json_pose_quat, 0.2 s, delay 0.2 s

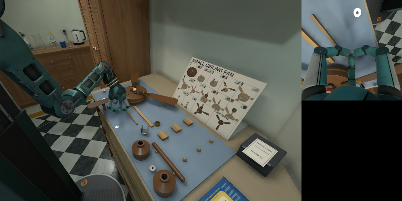R 291 263 53, -2 -2 -100, -88 48 1, 12, tips 0 -14 136, 13 7 137, -12 7 136. Base. Camera 441 -378 566, 3 81 -58, 100 -6 -2
{"arm": {"position": [0.291, 0.263, 0.053], "rotation": [0.014, 0.509, -0.860, 0.002], "gripper": 0.012, "thumb": [0.000, -0.014, 0.136], "index": [0.013, 0.007, 0.137], "middle": [-0.012, 0.007, 0.136]}, "base": [0.000, 0.000, 0.000]}

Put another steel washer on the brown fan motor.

{"arm": {"position": [0.369, 0.339, 0.087], "rotation": [0.020, 0.577, -0.816, 0.003], "gripper": 0.000, "thumb": [0.000, -0.011, 0.134], "index": [0.008, 0.004, 0.133], "middle": [-0.008, 0.004, 0.133]}}
